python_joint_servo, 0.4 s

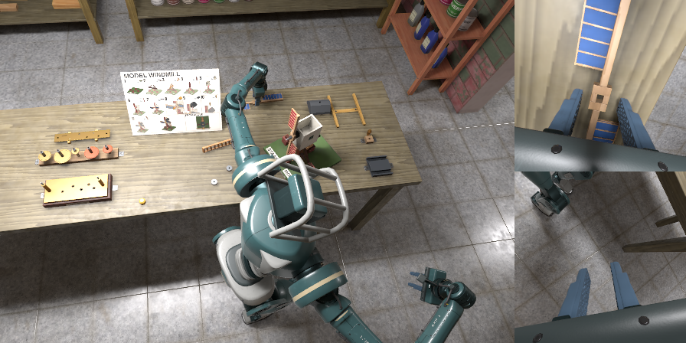R joints 87 79 -74 103 -64 92 -117, 402 -340 207, 0 44 -90, 59 72 35, 28. L joints 89 83 -110 48 103 -75 -51, 329 723 30, -1 1 -100, 27 96 0, 46. Torso joints 346. Base. Camera -290 -271 1472, 27 38 -88, 89 -45 7
right.servo_j([1.525, 1.383, -1.283, 1.791, -1.113, 1.612, -2.034])
right.gripper.move(0.028)
left.servo_j([1.555, 1.445, -1.915, 0.846, 1.804, -1.305, -0.898])
left.gripper.move(0.046)
torso.move(0.346)
base.move(0.000, 0.000, 0.000)

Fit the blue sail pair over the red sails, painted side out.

left.servo_j([1.502, 1.426, -1.925, 0.825, 1.851, -1.259, -0.913])
